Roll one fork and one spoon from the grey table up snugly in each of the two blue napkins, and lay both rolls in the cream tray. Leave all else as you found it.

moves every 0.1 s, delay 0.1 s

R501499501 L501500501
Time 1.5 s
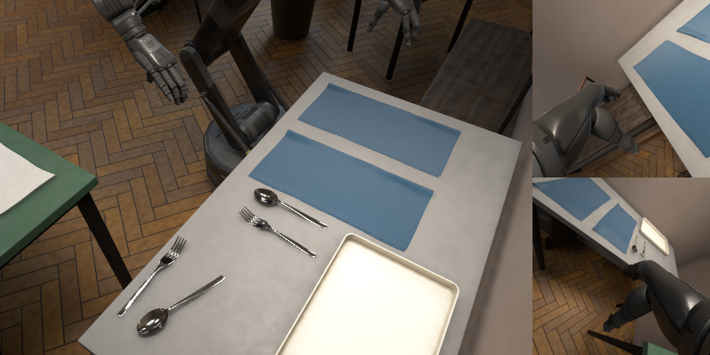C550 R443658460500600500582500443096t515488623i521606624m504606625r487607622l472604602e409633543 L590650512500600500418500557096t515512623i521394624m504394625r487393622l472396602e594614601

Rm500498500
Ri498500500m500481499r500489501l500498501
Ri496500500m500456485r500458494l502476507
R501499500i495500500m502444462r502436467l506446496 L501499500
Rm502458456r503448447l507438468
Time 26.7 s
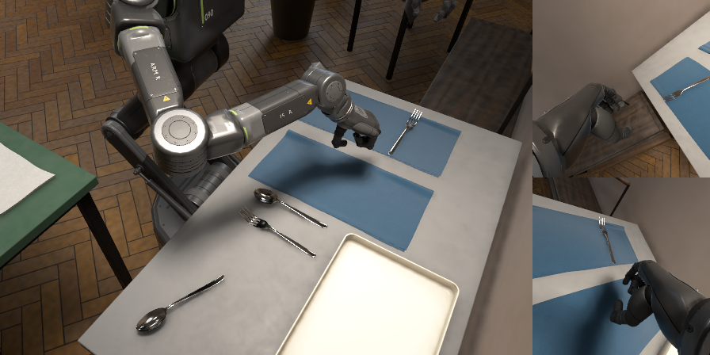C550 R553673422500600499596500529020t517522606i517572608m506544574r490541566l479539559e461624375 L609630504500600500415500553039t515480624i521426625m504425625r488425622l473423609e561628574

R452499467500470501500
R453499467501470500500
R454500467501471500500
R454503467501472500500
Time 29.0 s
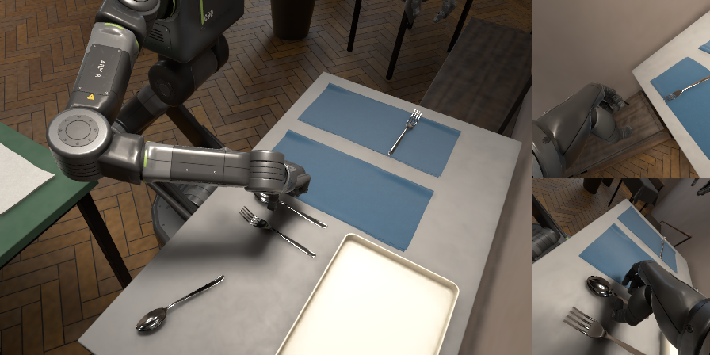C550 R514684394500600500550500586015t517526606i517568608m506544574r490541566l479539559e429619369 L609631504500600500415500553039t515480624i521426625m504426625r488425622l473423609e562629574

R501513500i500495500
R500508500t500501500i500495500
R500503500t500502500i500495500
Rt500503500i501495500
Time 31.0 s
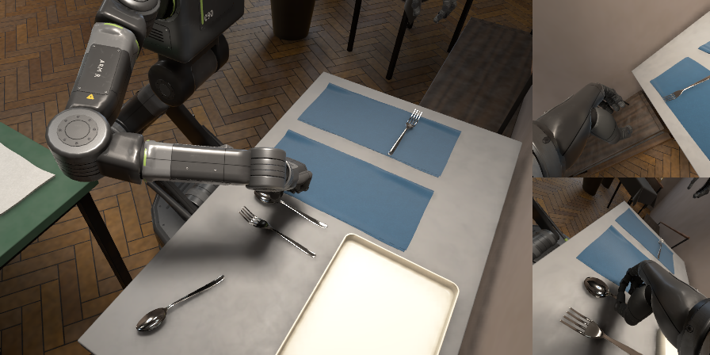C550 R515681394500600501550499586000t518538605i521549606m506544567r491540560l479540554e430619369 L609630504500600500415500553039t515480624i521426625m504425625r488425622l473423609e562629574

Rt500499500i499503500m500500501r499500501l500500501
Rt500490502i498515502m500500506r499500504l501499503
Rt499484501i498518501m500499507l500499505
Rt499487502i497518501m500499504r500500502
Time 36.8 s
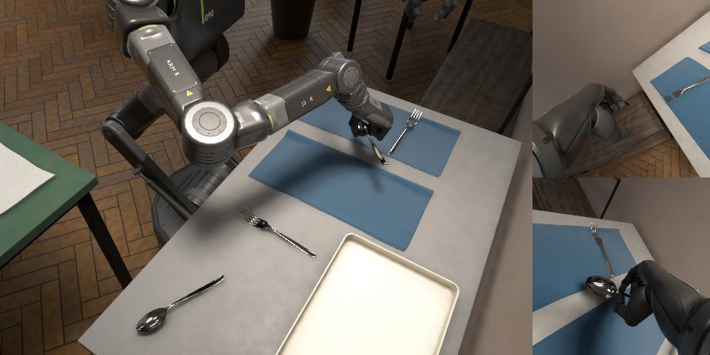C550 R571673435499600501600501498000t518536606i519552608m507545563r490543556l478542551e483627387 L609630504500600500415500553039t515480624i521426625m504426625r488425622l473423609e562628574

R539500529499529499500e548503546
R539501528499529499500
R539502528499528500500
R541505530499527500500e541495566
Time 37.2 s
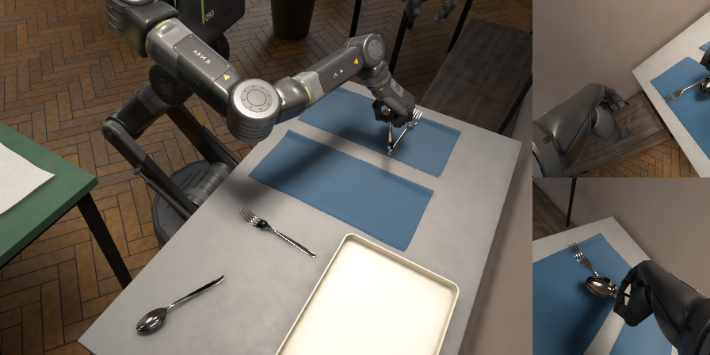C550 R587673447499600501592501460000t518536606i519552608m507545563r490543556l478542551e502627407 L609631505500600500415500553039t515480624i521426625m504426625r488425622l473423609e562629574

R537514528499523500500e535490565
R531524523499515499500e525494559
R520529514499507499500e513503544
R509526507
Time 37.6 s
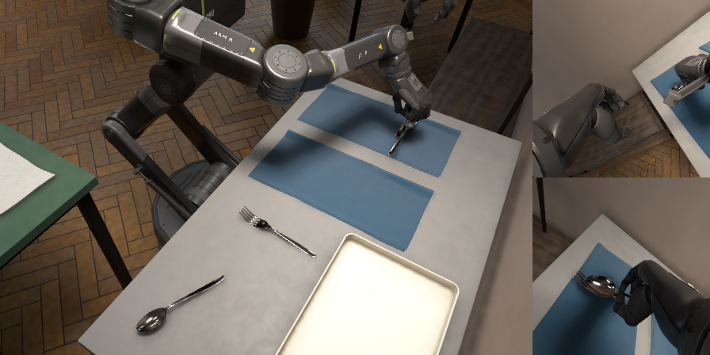C550 R600682457499600500581501441000t518536606i519552608m507545563r490543556l478542551e512626431 L609631505500600500415500553039t515480624i521426625m504425625r488425622l473423609e562628574

R502518501
R499511499
R499505499
hold
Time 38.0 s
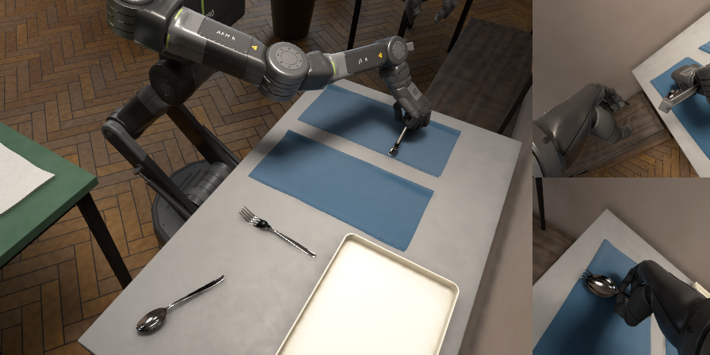C550 R601687458500600500580500440000t518536606i519552608m507545563r490543556l478542551e512628434 L609630504500600500415500553039t515480624i521426625m504425625r488425622l473423609e562628574

hold
hold
hold
hold
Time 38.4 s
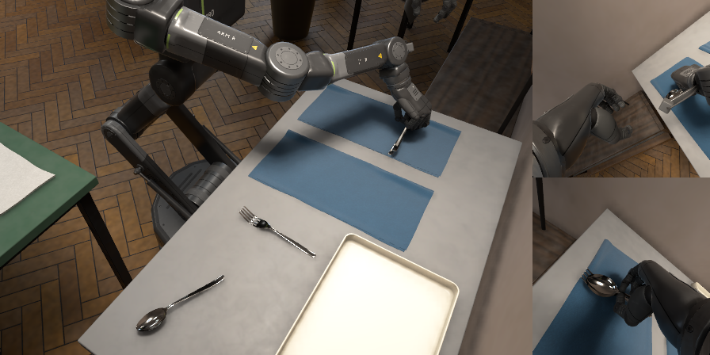C550 R602687458500600500580500441000t518536606i519552608m507545563r490543556l478542551e512628434 L609631504500600500415500553039t515480624i521426625m504426625r488425622l473423609e562629574

R498499499
R497499498
hold
hold
hold
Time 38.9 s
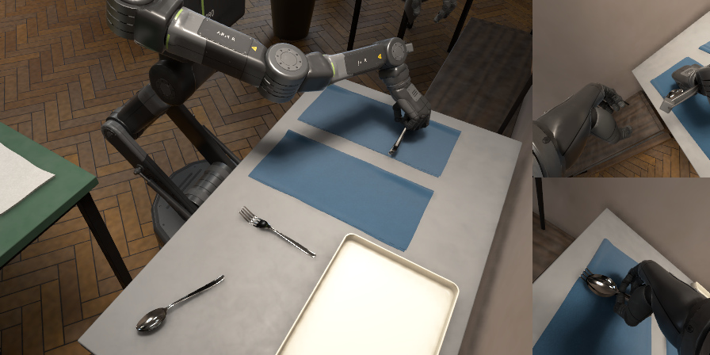C550 R601688457500600500580500441000t518536606i519552608m507545563r490543556l478542551e512628433 L609631504500600500415500553039t515480624i521426625m504426625r488425622l473423609e562629574

Rt500504498i501496497
Rt500501499i500498499
Rt500499500i500501500
Ri500501500
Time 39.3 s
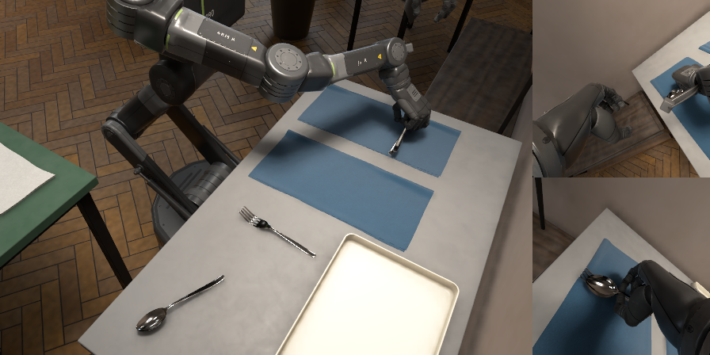C550 R601688457500600500580500441000t517535606i519553608m507545563r490543556l478542551e512628433 L609631504500600500415500553039t515480624i521426625m504425625r488425622l473423609e562629574

Rt500498500i500502500
Rt501497501i500502500
Rt500494502i499507500m500500502r500499501l500499501
Rt499490501i498513500m500499506r500499502
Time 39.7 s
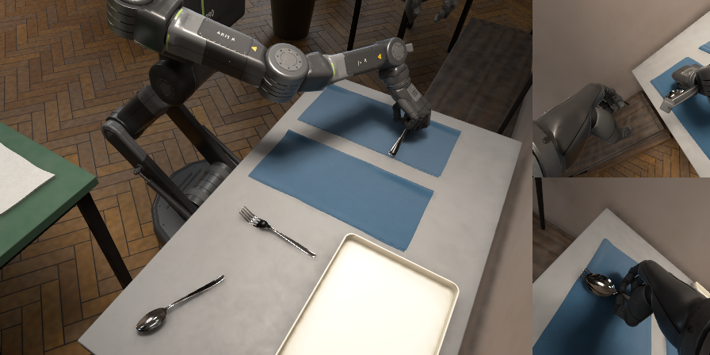C550 R601688457500600500580500441004t518531607i519556608m507545563r490543556l478542551e512628433 L609631504500600500415500553039t515480624i521426625m504425625r488425622l473423609e562629574

Rt499489501i498515500r500498506l501498505
Rt499493500m500500506r500499504l501499503
Rt500498499m500500506r500498507l501499506
hold
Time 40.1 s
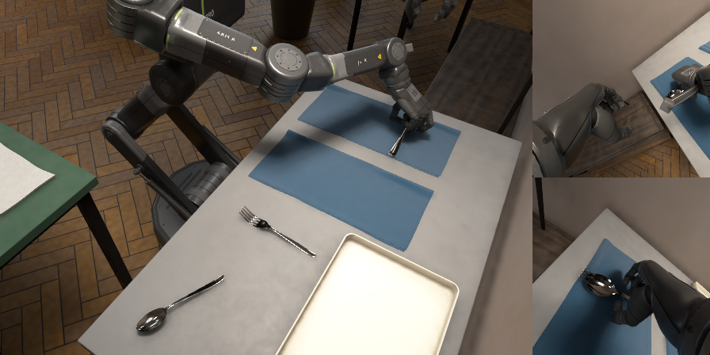C550 R601688457500600500580500441021t517522607i517571608m507544571r490541561l478540555e512628433 L609631504500600500415500553039t515480624i521426625m504425625r488425622l473423609e562629574

Rr500499504l501499504
R499497500r500500502l500500502
R498494500
R497488498m499500501
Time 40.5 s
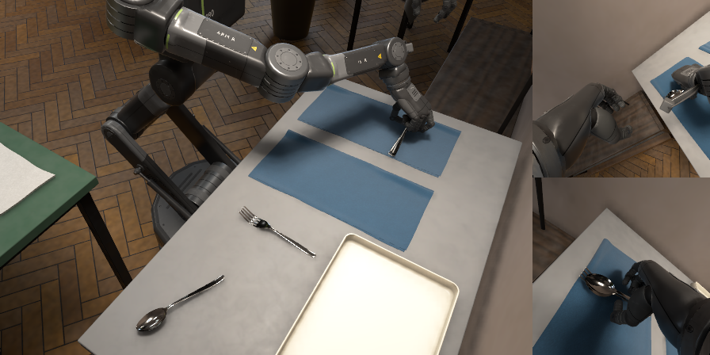C550 R601687457500600500580500441020t517522606i517571608m507544574r490540566l478539559e512628433 L609631504500600500415500553039t515480624i521426625m504425625r488425622l473423609e562629574

R494483495500501500500
R486476488
R476472481500502500500e491490462
R465475471500507500500e487489454
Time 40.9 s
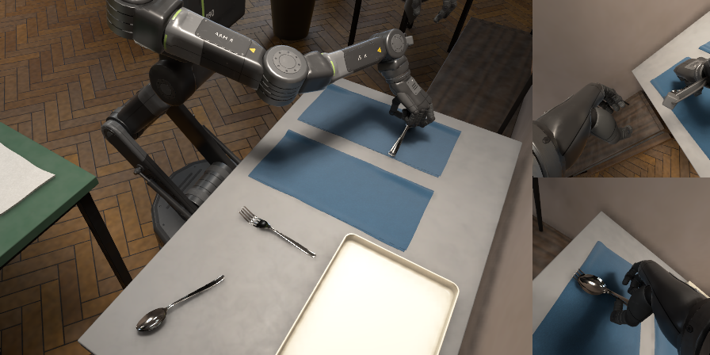C550 R598680455500600499580500440020t517522606i517571608m506544574r490540566l478539559e511626428 L609631505500600500415500553039t515480624i521426625m504426625r488425622l473423609e562629574

R459482466501513501500e484491457
R455490464501518501500e482494462
R455494463500521501500e481498467
R455498463500523501500e480503471
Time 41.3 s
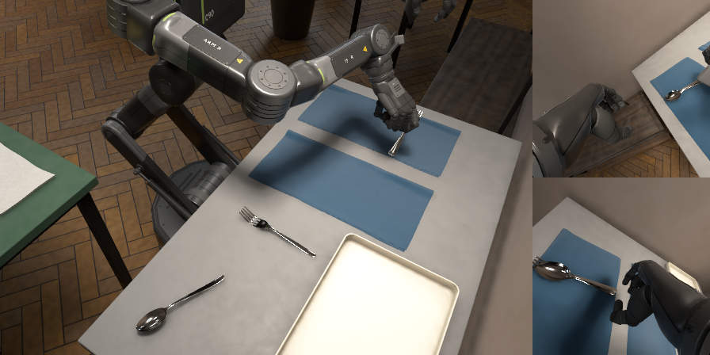C550 R582673441500600500567500426020t517522606i517571608m506544574r490540566l478539559e505623410 L609630504500600500415500553039t515480624i521426625m504425625r488425622l473423609e562628574

R454499463500525501500e479506473
R454499463500525501500e478507475
R454500462500525501500e477505476
R455500463500524501500e477495475
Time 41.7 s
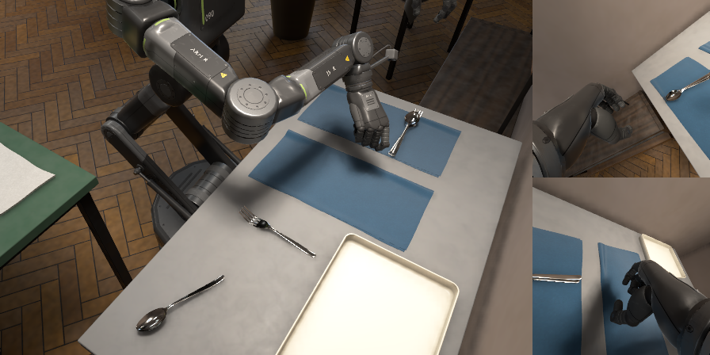C550 R562673424500600500535500406020t517522606i517571608m506544574r490540566l478539559e493625396 L609631504500600500415500553039t515480624i521426625m504425625r488425622l473423609e562629574

R455499463500525501500e479483474
R455499463500525501500e478476473
R455500463500525501500e477473474
R454500462500525501500e476471476
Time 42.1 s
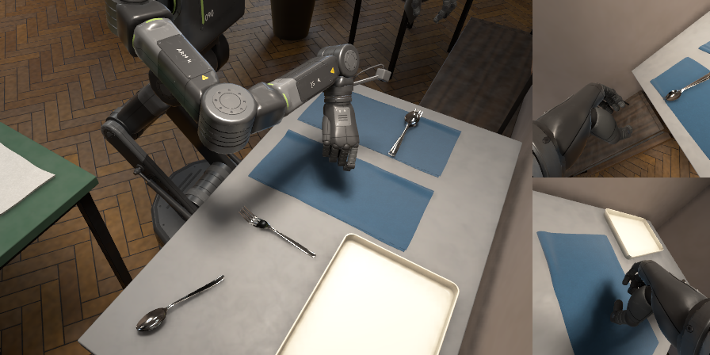C550 R545673410501600500502500400020t517522606i517571608m506544574r490540566l478539559e484617385 L609631504500600500415500553039t515480624i521426625m504426625r488425622l473423609e562629574

R454499462500525501500e473471477
R454499462500525501500e473470480
R455500463500525501500e471473482
R455503463500524500500e468484484
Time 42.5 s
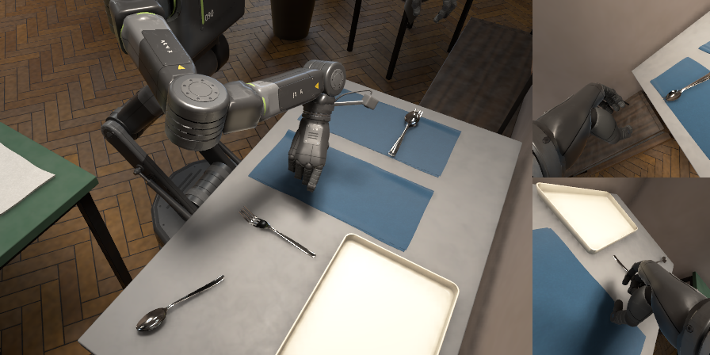C550 R527673394500600500468500405020t517522606i517571608m506544574r490540566l478539559e473606376 L609630504500600500415500553039t515480624i521426625m504425625r488425622l473423609e562629574

R456507464501522500500e462497484
R458513467501518501500e464504487
R464516471500513501500
R475516480499507500500
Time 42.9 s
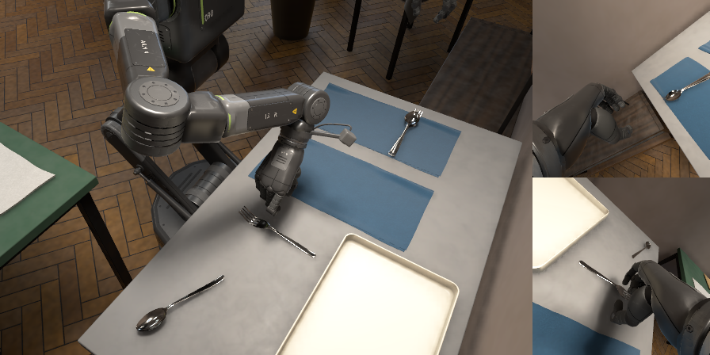C550 R512677382500600501446501416020t517522606i517571608m506544574r490540566l478539559e461605371 L609630504500600500415500553039t515480624i521426625m504426625r488425622l473423609e562629574

R485514488
R493508496500501500500
hold
hold
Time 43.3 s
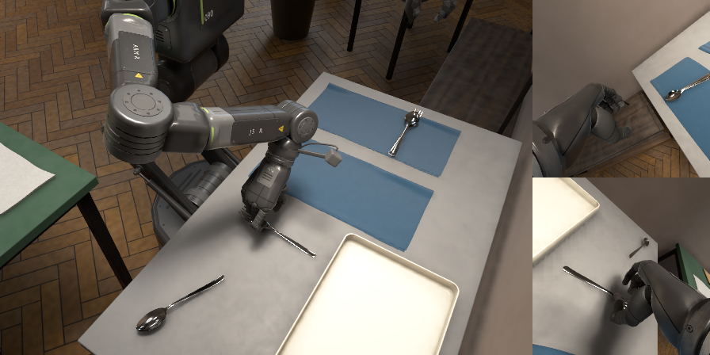C550 R507682378500600500442501418020t517522606i517571608m506544574r490540566l478539560e454607370 L609630504500600500415500553039t515480624i521426625m504426625r488425622l473423609e562629574

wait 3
R500499501
hold
R500499501
hold
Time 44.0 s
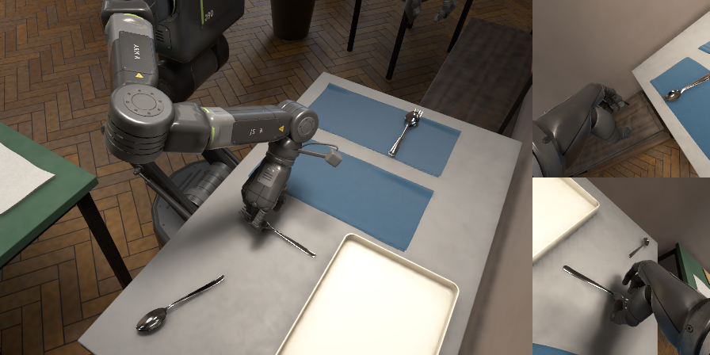C550 R507682378500600500442500418020t517522606i517571608m506544574r490540566l478539560e455607370 L609630504500600500415500553039t515480624i521426625m504426625r488425622l473423609e562629574

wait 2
R499505500t500505500i500495500
R499511500
R498517499i501495500
R498518499i501494500
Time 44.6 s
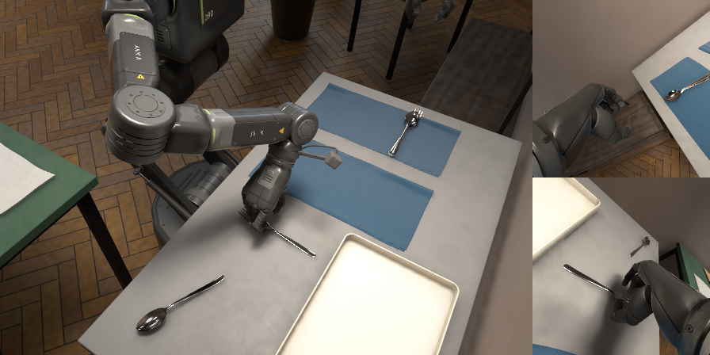C550 R507685378500600500442501418014t517526606i517567608m506544574r490540566l478539560e455609370 L609630504500600500415500553039t515480624i521426625m504425625r488425622l473423609e562629574

R498515499499499500500t501501500
R499509500t500502500i500494500
R499504500t500503500i500494500
R499500501500500500500t500504500i500494500
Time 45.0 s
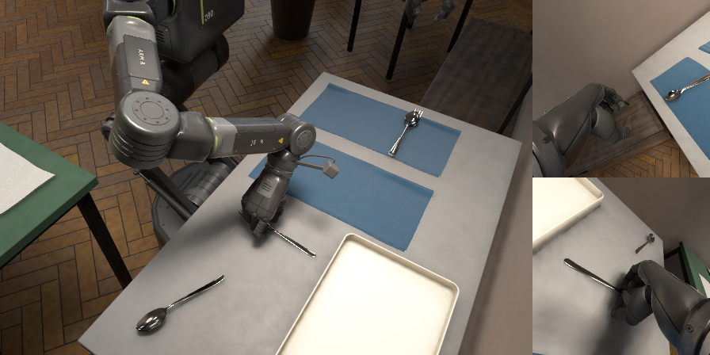C550 R506691378500600500443500418010t517528606i518562608m506544574r490540566l478539559e456611370 L609630504500600500415500553039t515480624i521426625m504425625r488425622l473423609e562629574

R499499501t500504500i501494499
Rt500504500i501494499
R500499500t500504500i501494499
Rt500499499i500499499
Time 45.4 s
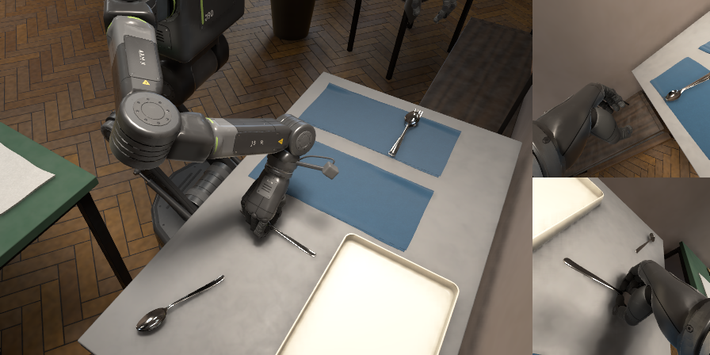C550 R506691378500600500443500418002t517532607i519556608m506544574r490540566l478539560e456612370 L609630504500600500415500553039t515480624i521426625m504425625r488425622l473423609e562629574

Rt501502498i501497498m500500499r500500499l501500499
R499499500i501497497m501500497r500500497l501500497
R499496500t501504498i501496498
R499492500m500500497r500500497
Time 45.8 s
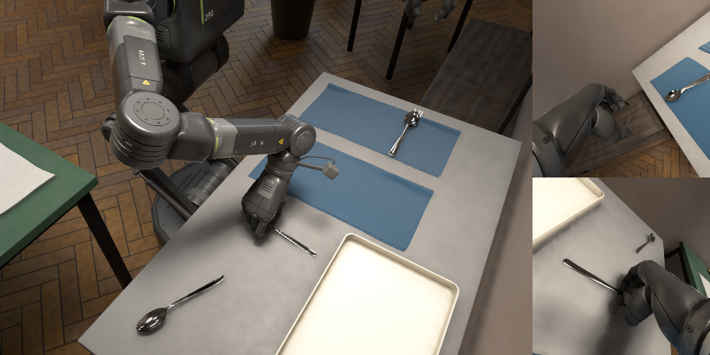C550 R506691378500600500443500418001t518533606i519555608m506544572r490540564l479539558e456611370 L609631504500600500415500553039t515480624i521426625m504425625r488425622l473423609e562629574

R499485501t500503499i500495498m500500497r500500497l500500498e499491499
R499480501m500500497
R499478500m500500497r500501498l500501498
R499481500
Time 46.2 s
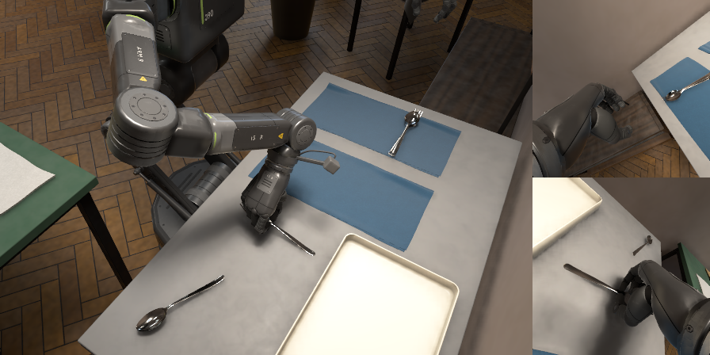C550 R506685378500600500443500418000t518534607i519554608m507544569r490540561l479540555e455608370 L609630504500600500415500553039t515480624i521426625m504426625r488425622l473423609e561628574

R499487500
hold
hold
hold
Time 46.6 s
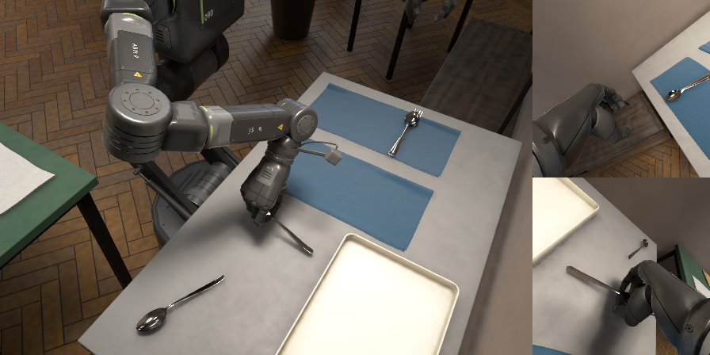C550 R506681378500600500443500418000t518534607i519554608m506544567r490541560l478540554e454607369 L609630504500600500415500553039t515480624i521426625m504426625r488425622l473423609e561628574

R503495502
R508489504500499500500
R518484506500494500500
R526482509500488500500
R532485511500480500500
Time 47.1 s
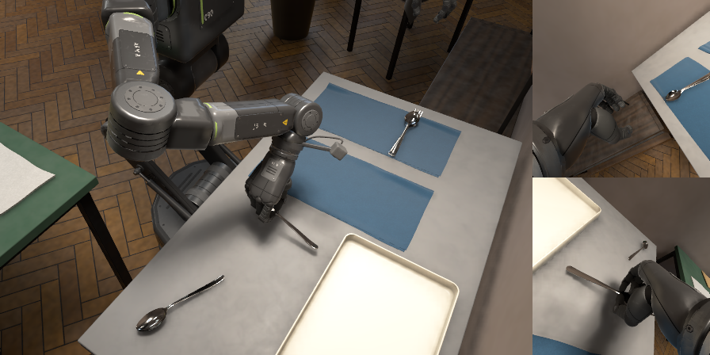C550 R510678379500600500445500416000t518534607i519554608m506544567r490541560l478540554e456606370 L609630504500600500415500553039t515480624i521426625m504425625r488425622l473423609e562628574

R534490512500475500500e520490506
R533495512500472500500
R531497511500472499500
R529498511500471499500
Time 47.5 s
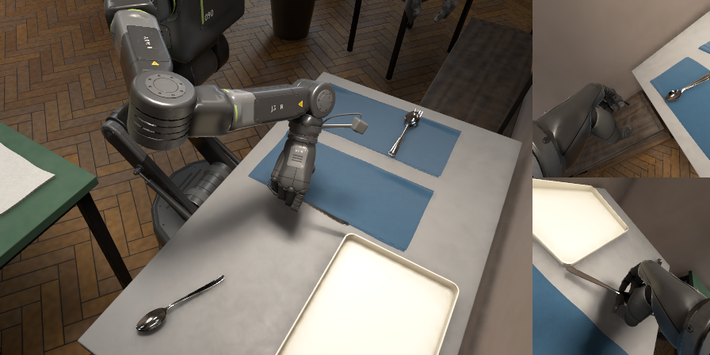C550 R523674383499600500475500403000t518534607i519554608m506544567r490541560l478540554e464602372 L609631504500600500415500553039t515480624i521426625m504425625r488425622l473423609e562628574

R529499511500471499500
R530499511500471500500e508495503
R530499510500472500500e508494503
R530498510500472499500e505495502
